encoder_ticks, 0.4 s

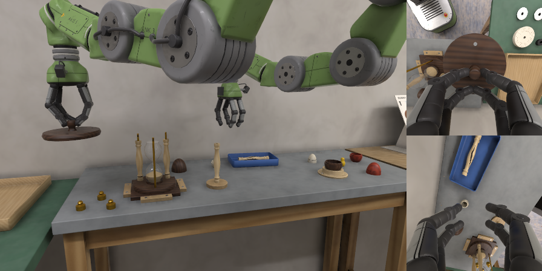R joints 4 22 50 40 122 146 -59, 614 -234 183, 0 0 -100, -100 6 0, 42, tips 19 -29 147, 18 29 146, -18 29 147, -18 -29 147. L joints 11 30 59 22 57 -144 -67, 625 303 239, 0 0 -100, 39 92 0, 15, tips 19 16 146, 18 -15 146, -18 -7 143, -18 4 143. Torso joints 823. Base. Camera -131 440 334, 79 -58 -20, -60 -80 -1
2094,2298,2615,2508,3433,3709,1377,42,19,-29,147,18,29,146,-18,29,147,-18,-29,147,2175,2389,2723,2296,2696,412,1282,15,19,16,146,18,-15,146,-18,-7,143,-18,4,143,823,0,0,2048

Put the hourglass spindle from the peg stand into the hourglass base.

1989,2152,2753,2542,3375,3779,1318,42,18,-29,147,18,29,146,-18,30,147,-18,-29,147,2174,2390,2723,2295,2696,412,1282,1,19,1,140,18,8,135,-18,9,135,-18,-12,135,823,0,0,2048
